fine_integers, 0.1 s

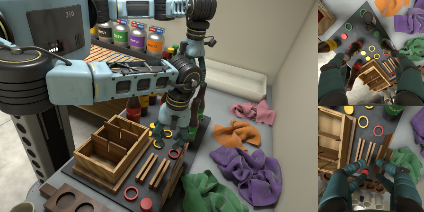R 548 -52 191, -1 2 -100, 96 29 0, 20, tips 19 -18 131, 19 18 131, -19 18 131, -19 -18 131. L 506 177 295, 0 0 -100, 79 -62 0, 112, tips 19 66 131, 19 -66 131, -19 -66 131, -19 66 131. Base. Camera 651 -456 608, -28 76 -59, 90 42 11
54750,-5244,19050,-18569,-25043,-185,1988,1865,-1809,13096,1857,1799,13121,-1857,1830,13131,-1857,-1774,13072,50576,17728,29493,-28216,-13766,-78,11170,1857,6610,13104,1857,-6611,13103,-1857,-6613,13102,-1857,6613,13102,0,0,0

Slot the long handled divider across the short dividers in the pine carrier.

58751,-5883,19479,-21931,-22468,36,1961,1865,-1791,13091,1857,1789,13125,-1857,1821,13136,-1857,-1783,13067,50578,17720,29497,-28221,-13770,-60,11170,1857,6610,13104,1857,-6613,13101,-1857,-6613,13102,-1857,6613,13101,-9,-8,-1
